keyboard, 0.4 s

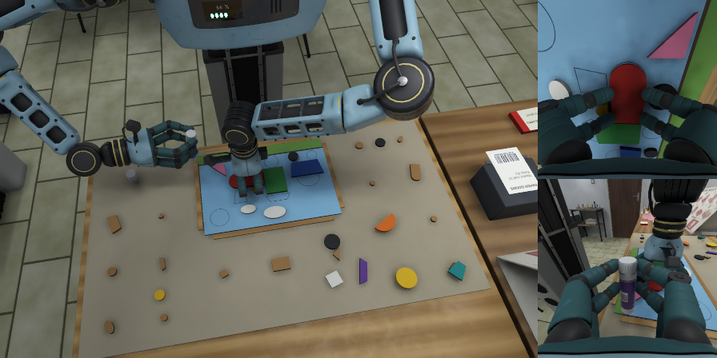R -195 693 508, 93 17 32, 33 -1 -94, 16, tips 19 -16 131, 19 17 130, -19 17 131, -19 -16 130. L -66 802 466, 1 100 0, -17 0 99, 29, tips 19 23 109, 19 -22 109, -19 -22 109, -19 23 109. Base. Camera 805, -2 86 50, 100 2 0

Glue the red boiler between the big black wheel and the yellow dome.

R> x15 L> thumb 0 4 1 index 0 -4 1 middle 0 -4 2 ring 0 4 2
